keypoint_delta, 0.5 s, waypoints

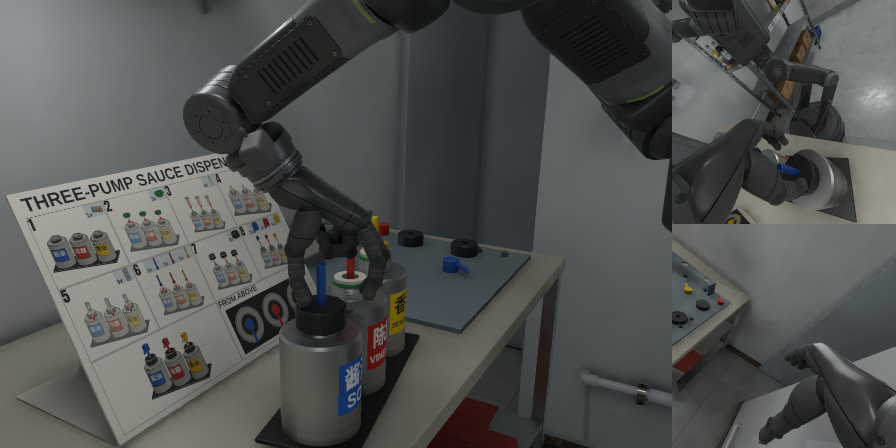R 624 51 1443, 0 100 0, -83 0 56, 96, tips 15 -12 123, 21 106 124, 4 106 125, -13 107 122, -28 104 102. L -2 253 637, 0 100 0, -98 0 -21, 57, tips 25 -13 124, 23 -85 125, 6 -85 125, -10 -40 66, -21 -39 60. Base. Camera 421, 0 27 96, 100 0 0

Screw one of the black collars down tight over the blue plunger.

R499500500t500500500 L484513489496501500506500501t490505500m500500500r500500500l500500500 B500500500
